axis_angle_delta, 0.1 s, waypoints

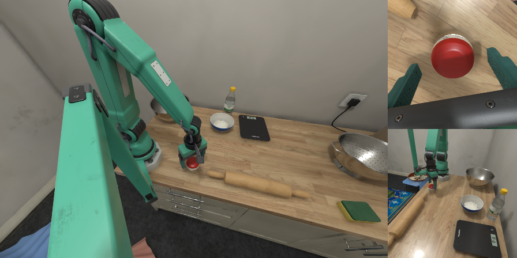R 183 -175 69, 0 0 -100, -100 0 0, 92. Camera 22 -450 589, 37 61 -71, 86 -52 0

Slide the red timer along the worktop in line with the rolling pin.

position: -0.1 0.0 -2.6; rotation: -0.57 -0.56 0.61 0.5
